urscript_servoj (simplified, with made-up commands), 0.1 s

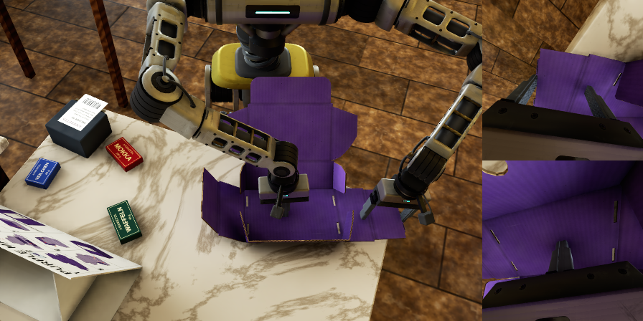R joints 87 6 -117 87 -91 57 82, 400 37 15, 0 10 -99, 1 -99 -10, 0. L joints 77 61 -105 100 -92 60 38, 412 280 12, 0 -17 -99, 0 -99 17, 91. Torso joints 424. Base. Camera 984 -91 987, -61 2 -80, 1 100 2
right: servoj([1.5244, 0.1002, -2.0421, 1.5218, -1.5851, 0.9919, 1.4256])
right: rq_move(255)
left: servoj([1.3523, 1.0723, -1.8264, 1.7394, -1.6098, 1.0450, 0.6559])
left: rq_move(44)
set_torso([0.424])
set_base([0.000, 0.000, 0.0000])

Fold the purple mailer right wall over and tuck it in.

right: servoj([1.5038, 0.0952, -2.0533, 1.5038, -1.5938, 0.9771, 1.4178])
left: servoj([1.3761, 1.0807, -1.8242, 1.7534, -1.5810, 1.0548, 0.6500])
left: rq_move(45)
set_base([0.000, 0.000, 0.0001])
